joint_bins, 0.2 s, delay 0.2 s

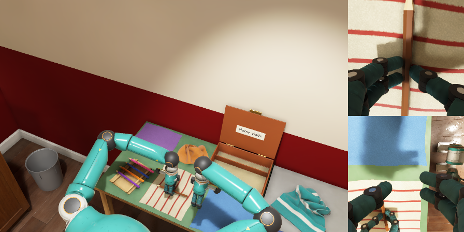R joints 141 82 -81 124 117 -93 -106, 410 -181 159, 0 0 -100, -100 0 0, 34, tips 0 -26 145, 12 25 147, -12 25 147. L joints 134 43 -92 98 -77 77 82, 487 -9 25, 1 -1 -100, 100 0 1, 6, tips 0 12 145, 12 -11 146, -12 -11 146. Torso joints 297. Base. Camera -341 -406 1336, 68 32 -66, 43 -90 0

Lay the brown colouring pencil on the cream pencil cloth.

128 128 128 128 128 128 128 70 128 128 128 128 128 128 128 128 128 127 128 127 128 127 127 128 0 128 128 128 128 128 128 128 128 128 128 128 128 128
